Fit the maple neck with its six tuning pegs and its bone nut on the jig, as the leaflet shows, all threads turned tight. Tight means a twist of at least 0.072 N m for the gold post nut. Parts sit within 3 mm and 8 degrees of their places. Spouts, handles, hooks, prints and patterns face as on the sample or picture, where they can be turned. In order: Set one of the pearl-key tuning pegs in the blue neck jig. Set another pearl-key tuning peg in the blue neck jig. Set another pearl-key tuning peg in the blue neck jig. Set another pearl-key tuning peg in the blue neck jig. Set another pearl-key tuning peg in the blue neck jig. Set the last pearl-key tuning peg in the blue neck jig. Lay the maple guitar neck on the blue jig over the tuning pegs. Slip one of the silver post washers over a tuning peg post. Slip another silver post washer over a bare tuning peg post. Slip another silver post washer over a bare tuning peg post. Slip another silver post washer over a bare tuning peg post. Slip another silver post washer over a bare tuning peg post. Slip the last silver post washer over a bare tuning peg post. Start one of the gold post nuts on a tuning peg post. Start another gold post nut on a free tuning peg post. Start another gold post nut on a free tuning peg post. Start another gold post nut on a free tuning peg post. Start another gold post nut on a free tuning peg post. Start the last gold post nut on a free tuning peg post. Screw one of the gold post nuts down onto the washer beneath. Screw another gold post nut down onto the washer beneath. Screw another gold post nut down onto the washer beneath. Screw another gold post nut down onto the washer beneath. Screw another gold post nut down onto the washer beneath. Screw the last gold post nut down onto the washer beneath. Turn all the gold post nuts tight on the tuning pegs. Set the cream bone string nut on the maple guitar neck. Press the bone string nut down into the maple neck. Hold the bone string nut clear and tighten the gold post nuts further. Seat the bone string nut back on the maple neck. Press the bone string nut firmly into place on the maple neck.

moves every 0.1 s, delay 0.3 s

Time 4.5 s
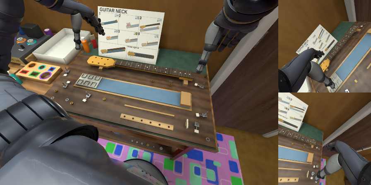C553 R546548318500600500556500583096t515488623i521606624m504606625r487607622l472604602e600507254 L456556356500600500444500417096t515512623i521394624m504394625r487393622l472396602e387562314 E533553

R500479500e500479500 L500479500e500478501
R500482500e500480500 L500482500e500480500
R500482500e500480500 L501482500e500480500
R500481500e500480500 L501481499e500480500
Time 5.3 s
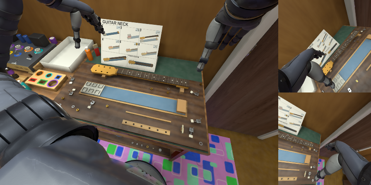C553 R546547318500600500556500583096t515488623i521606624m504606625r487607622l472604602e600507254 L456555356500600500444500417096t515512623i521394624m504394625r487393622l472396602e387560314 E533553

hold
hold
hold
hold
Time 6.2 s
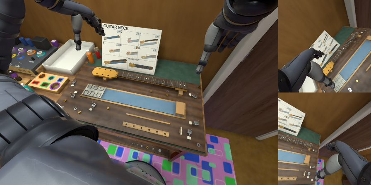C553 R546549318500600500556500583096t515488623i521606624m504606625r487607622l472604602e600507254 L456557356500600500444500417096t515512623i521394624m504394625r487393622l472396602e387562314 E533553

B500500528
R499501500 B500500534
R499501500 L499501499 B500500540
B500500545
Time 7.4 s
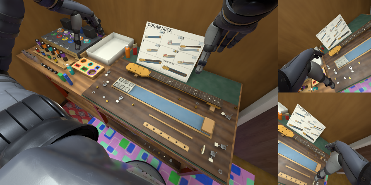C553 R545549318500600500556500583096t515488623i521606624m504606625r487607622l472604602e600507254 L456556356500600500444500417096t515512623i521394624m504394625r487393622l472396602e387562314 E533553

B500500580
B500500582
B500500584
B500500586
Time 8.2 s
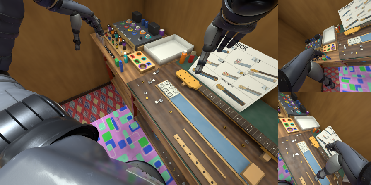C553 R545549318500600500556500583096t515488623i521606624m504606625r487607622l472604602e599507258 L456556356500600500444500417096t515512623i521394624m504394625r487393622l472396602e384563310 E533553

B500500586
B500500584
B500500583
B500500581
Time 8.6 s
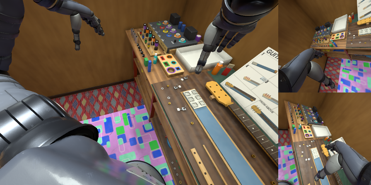C553 R545549318500600500556500583096t515488623i521606624m504606625r487607622l472604602e600507254 L456556356500600500444500417096t515512623i521394624m504394625r487393622l472396602e387563313 E533553

B500500579
B500500576
B500500573
B500500569
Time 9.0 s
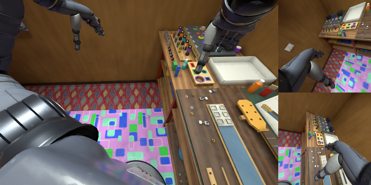C553 R545549318500600500556500583096t515488623i521606624m504606625r487607622l472604602e600507254 L456556356500600500444500417096t515512623i521394624m504394625r487393622l472396602e388563313 E533553

B500500565
L501501500 B500500561
B500500556
B500500551
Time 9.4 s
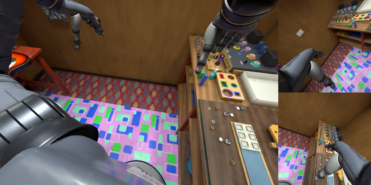C553 R545549318500600500556500583096t515488623i521606624m504606625r487607622l472604602e599507257 L456556356500600500444500417096t515512623i521394624m504394625r487393622l472396602e385563311 E533553

B500500547
B500500542
R501500499 B500500536
B500500530
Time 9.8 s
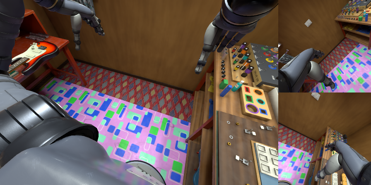C553 R545549318500600500556500583096t515488623i521606624m504606625r487607622l472604602e600507254 L456557356500600500444500417096t515512623i521394624m504394625r487393622l472396602e388562314 E533553

B500500525
L502501500 B500500519
R501501500 B500500513
R502501500 B500500506
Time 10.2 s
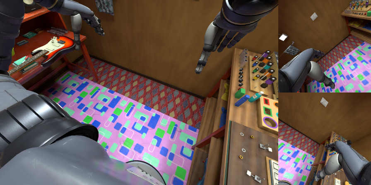C553 R545548318500600500556500583096t515488623i521606624m504606625r487607622l472604602e600507254 L456556356500600500444500417096t515512623i521394624m504394625r487393622l472396602e388562314 E533553

B503500502
B512500500
R501502500 B524500500
B537500499
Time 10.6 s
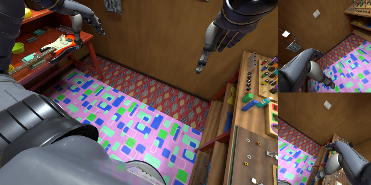C553 R546548318500600500556500583096t515488623i521606624m504606625r487607622l472604602e601507254 L456557356500600500444500417096t515512623i521394624m504394625r487393622l472396602e388562314 E533553

B547500499
B556500500
B561500500
B564500500
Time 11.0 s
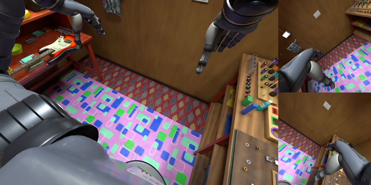C553 R546548318500600500556499583096t515488623i521606624m504606625r487607622l472604602e603507257 L456556357500600501444501417096t515512623i521394624m504394625r487393622l472396602e390562317 E533553

B564500500
B561500501
B556500501
B548500500
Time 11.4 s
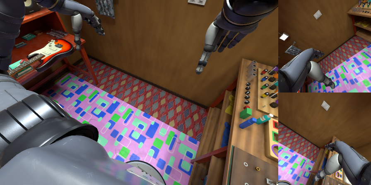C553 R546549318500600500556500583096t515488623i521606624m504606625r487607622l472604602e602507257 L456557356500600500444500417096t515512623i521394624m504394625r487393622l472396602e389562317 E533553

B538500500
B527500500
B514500500
L498499496 B504500498
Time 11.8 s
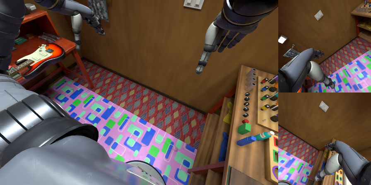C553 R546549318500600499556501583096t515488623i521606624m504606625r487607622l472604602e600507253 L456557356500600500444500417096t515512623i521394624m504394625r487393622l472396602e387562312 E533553

B499500493
B499500485
B500500477
L503502502 B500500470
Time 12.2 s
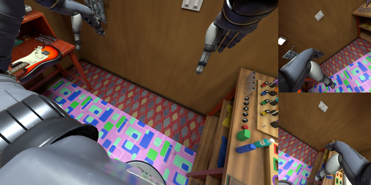C553 R546549318500600500556500583096t515488623i521606624m504606625r487607622l472604602e601507254 L456556356500600500444500417096t515512623i521394624m504394625r487393622l472396602e388562314 E533553

L504502502 B500500464
B500500457
R500500498 B500500451
B500500445
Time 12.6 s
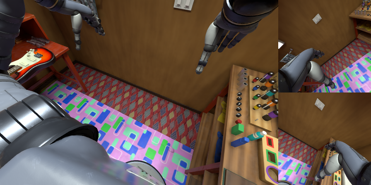C553 R546549318500600500556500583096t515488623i521606624m504606625r487607622l472604602e601507252 L456557356500600500444500417096t515512623i521394624m504394625r487393622l472396602e389562315 E533553

B500500440
R502501500 B500500435
B500500430
L501500499 B500500426
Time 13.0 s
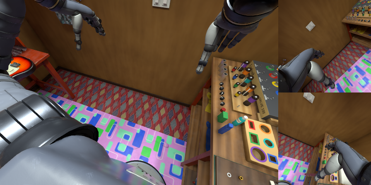C553 R546548318500600500556500583096t515488623i521606624m504606625r487607622l472604602e602507251 L457556356500600500444500417096t515512623i521394624m504394625r487393622l472396602e390562316 E533553

L501500499 B500500423
B500500420
B500500417
B500500416
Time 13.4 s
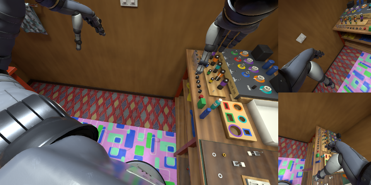C553 R546548318500600500556500583096t515488623i521606624m504606625r487607622l472604602e602507250 L457556356500600500444500417096t515512623i521394624m504394625r487393622l472396602e390561317 E533553

B500500415
B500500415
B500500415
R500501499 B500500416
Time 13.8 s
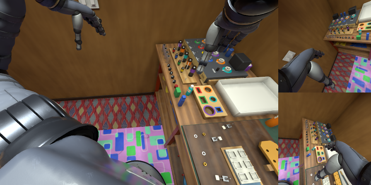C553 R546548318500600500556500583096t515488623i521606624m504606625r487607622l472604602e601507253 L457557356500600500444500417096t515512623i521394624m504394625r487393622l472396602e387561314 E533553

B500500417
B500500420
B500500423
B500500426
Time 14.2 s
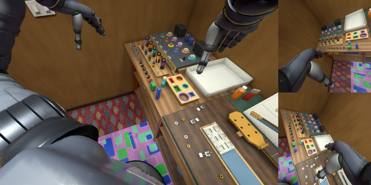C553 R546548318500600500556500583096t515488623i521606624m504606625r487607622l472604602e602507250 L457556356500600500444500417096t515512623i521394624m504394625r487393622l472396602e390561317 E533553

B500500430
B500500435
B500500440
B500500446
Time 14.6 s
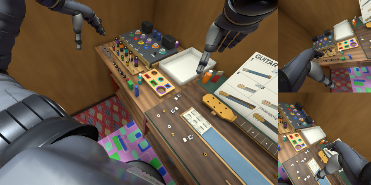C553 R546548318500600500556500583096t515488623i521606624m504606625r487607622l472604602e601507251 L457556356500600500444500417096t515512623i521394624m504394625r487393622l472396602e390561316 E533553

B500500452
R499501500 L499501499 B500500458
B500500464
L499501500 B500500472
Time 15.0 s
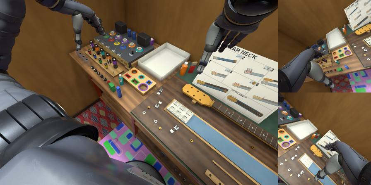C553 R546548318500600500556500583096t515488623i521606624m504606625r487607622l472604602e601507252 L457556356500600500444500417096t515512623i521394624m504394625r487393622l472396602e389561316 E533553

L499501500 B500500479
R499501500 B500500486
L498501499 B500500493
R499501500
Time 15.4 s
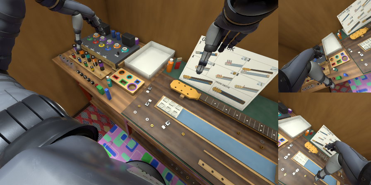C553 R546548318500600500556500583096t515488623i521606624m504606625r487607622l472604602e601507253 L457556356500600500444500417096t515512623i521394624m504394625r487393622l472396602e388562314 E533553

hold
L500501500
hold
hold
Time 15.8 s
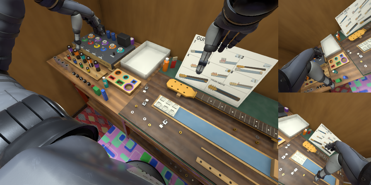C553 R546549318500600500556500583096t515488623i521606624m504606625r487607622l472604602e600507254 L456556356500600500444500417096t515512623i521394624m504394625r487393622l472396602e387562314 E533553

E496500
E477500
E446501
E413501
E388502
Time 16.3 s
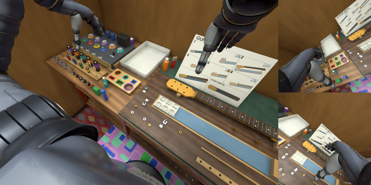C553 R544549319500600500554500584096t515488623i521606624m504606625r487607622l472604602e600507256 L453556355500600500446500416096t515512623i521394624m504394625r487393622l472396602e386562311 E531553

E380502
E390501
E417501
hold
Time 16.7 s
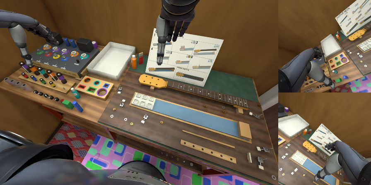C553 R505548330500600500515500599096t515488623i521606624m504606625r487607622l472604602e582507295 L408556327500600500485500401096t515512623i521394624m504394625r487393622l472396602e363562259 E508554

hold
hold
hold
hold
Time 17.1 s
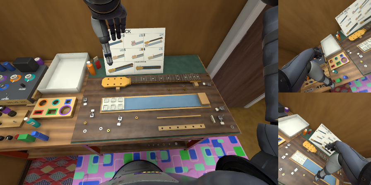C553 R478548328500600500487500599096t515488623i521606624m504606625r487607622l472604602e561507316 L385556298500600500513500401096t515512623i521394624m504394625r487393622l472396602e361562220 E491554

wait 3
Li498500500m500513500r500505501
Li496500500m500539491r500528499l501515506
Li495500500m501556468r501560478l505546502
Lm502545454r502558452l507563477
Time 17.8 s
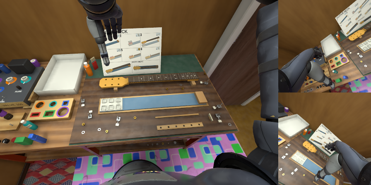C553 R477548328500600500486500599096t515488623i521606624m504606625r487607622l472604602e560507316 L384556297500600500514500401096t515512623i521394624m504397625r487394622l472396602e361562219 E491554

Li498500500m502521461r505532448l506546454
Lm501505480l503516460
Ll501500482
Ll500498495
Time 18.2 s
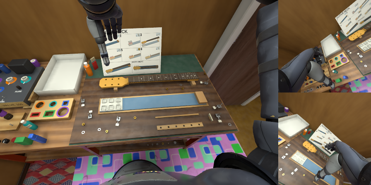C553 R477548328500600500486500599096t515488623i521606624m504606625r487607622l472604602e560507316 L384556297500600500514500401072t515512623i516396624m506456581r490460578l478461582e361562219 E491554

Ll501500496
Ri498500500m500487500r500495501 Ll500499497
Ri496500500m500461491r500472499l501485506 Ll500500498
Ri495500500m501444468r501440477l505454502
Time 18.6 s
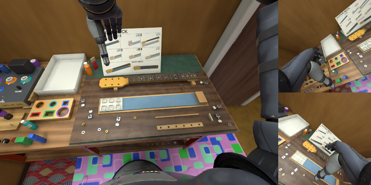C553 R477548328500600500486500599096t515488623i521606624m504606625r487607622l472604602e560507316 L384556297500600500514500401072t515512623i515394624m506456575r490460567l479461561e361562219 E491554

Rm502455454r502442452l507437477
Ri498500500m502479461r505468448l506454454
Rm501495480r502494469l504483458
Rr500500490l500500480
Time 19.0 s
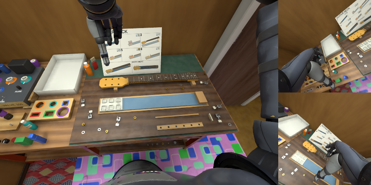C553 R477548328500600500486500599074t515488623i516604624m505549595r489547598l474556603e560507316 L384556297500600500514500401072t515512623i515394624m506456575r491460567l478461560e361562219 E491554

Rr500500498l500502495
Rr500500499l501501498
hold
Rr500500499 Le500504505
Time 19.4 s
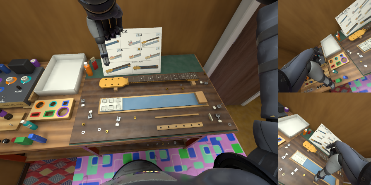C553 R477548328500600500486500599072t515488623i515606624m506544575r490540567l478539561e560507316 L384556297500600500514500401072t515512623i515394624m506456575r491460567l478461560e361562219 E491554

hold
R503503500500501500500t500508502i500492502 L501503501500501500500t500492502i500508502e500507504
R508506500500503500500t500512501i500489501 L504507502500504500500t500488501i500511501e501506502
R517512499500506500500t500512501i500488501 L508515504500508500500t500488501i500512501e502509499
R527519499500510500500t500511500i500489500 L513524507500513500500t500489500i500511500
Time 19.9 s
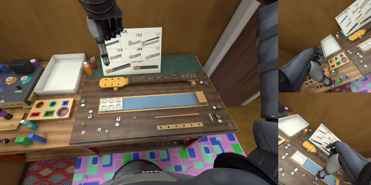C553 R477549327500600500487500599069t515489624i515603624m506544575r490540566l479539560e561507316 L384557297500600500513500401069t515511624i515397624m506456575r491460567l478461560e362564221 E491554

R538527498500513500500t500511500i500488500 L519534511500518500500t500489500i500512500
R546532498500517500500t500511500i500488500e530508499 L524543515500523500500t500489500i500512500
R551536498500519500500t500511500i500488500e533500493 L527549516500526500500t500489500i500512500
R553537498499519500500t500510500i500488500e533501492 L528552517500528500500t500490500i500512500e505519502
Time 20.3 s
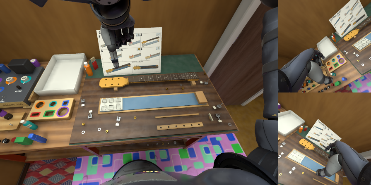C553 R488556327500600500500500600045t515505625i515587626m506544575r490540566l479539560e568510317 L390566300500600500495500400045t515495625i515413626m506456575r491460567l478461560e363569220 E491554

R553537497499519499500t500509500i500490500e533510494 L528553517501529500500t500491500i500510500e504514504
R553537498500520499500t500509500i500495500e531511493 L528553518501529499500t500491500i500505500e501505507
R552537499500520499500t500502499i500495499l500500499e530507490 L528554518500529499500t500498499i500505499r500500499e499502514
R552536499500519500500t501516496i502481495m500500497r500501498l500500498e531511489 L528554518500529500500t501484496i502519495m500500497r500500497l501500498e502513523
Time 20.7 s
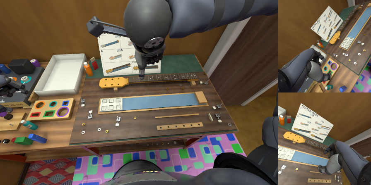C553 R513573325500600500532500595023t515519625i516571626m506544575r490540566l479539560e582512314 L403590308500600500451500413023t515481625i516429626m506456575r491460567l478461560e365576221 E491554

R551537500500519500500t500502500i500498500m500500499r500501500l500499500e533520491 L528553518501529500500t500498500i500502500m500500499r499500500l501500500e510530530
R551537501500520499500t501513497i501490497m500500498r500500499l500500499e533525491 L529552518501529500500t501487497i501510497m500500498r500500499l500500499
R551537503500520499500t499495501i498510502m500500502r500500501l500500501e533527488 L529552518501528500500t499505501i498490502m500500502r500500501l500500501
R551537503500519499500t499496501e536526483 L527551517501528500500r500500501
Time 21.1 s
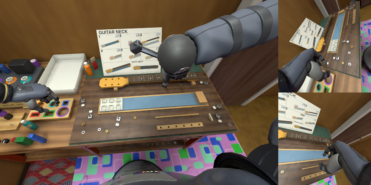C553 R533587325499600500555500584007t516530623i517559623m506544573r490541565l479539559e597519309 L414610314500600499422500437007t516470623i517441623m506456573r490460565l479461559e367582230 E491554

R552537500500519500500t499493502e535530478 L524546514500525500500t499507502
R554537496500519500500e539533471 L521538512500521500500
R555537493500520499500e536530468 L515528509501515500500
R555537491500520499500 L510518505501510500500
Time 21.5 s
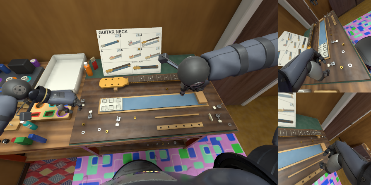C553 R555603325499600500576500565015t515526624i515568625m506544575r490541566l479539560e611531301 L425632321500600499404500473015t515474624i515432625m506456575r490460566l479461559e377597244 E491554

R553536492500519500500e529528460 L505510502500505500500
R552536494500519500500e525526461 L501504501500502500500
R552536497500519499500e518521466
R552537498500519499500e513515471 Le500502500
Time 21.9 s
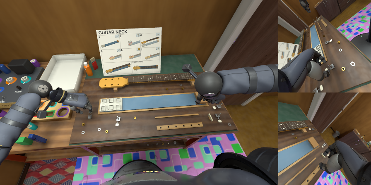C553 R578618321499600500592501540016t515525624i515569625m506544575r490541566l479539560e625544285 L430640324500600500401500490017t515475624i515431625m506456575r490460566l479461560e382601251 E491554

R548534498500518500500
R541528498501516500500
R531522499501512499500
R520515499500507499500
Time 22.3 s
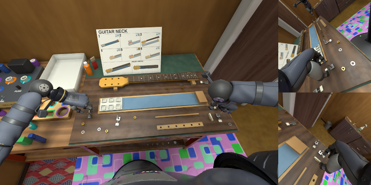C553 R600633320499600499599501513016t515525624i515569625m506544575r490541566l479539560e632550272 L430639324500600500400500490017t515475624i515431625m506456575r490460566l479461560e382601251 E491554

R510508500500504500500
R504503500
hold
hold
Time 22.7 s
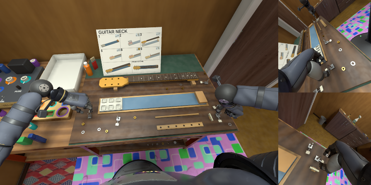C553 R610640319500600500600500500016t515525624i515569625m506544575r490541566l479539560e632551270 L430640324500600500400500490017t515475624i515431625m506456575r490460566l479461560e382601251 E491554

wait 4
R499502500 L500502500
hold
L500502500
hold
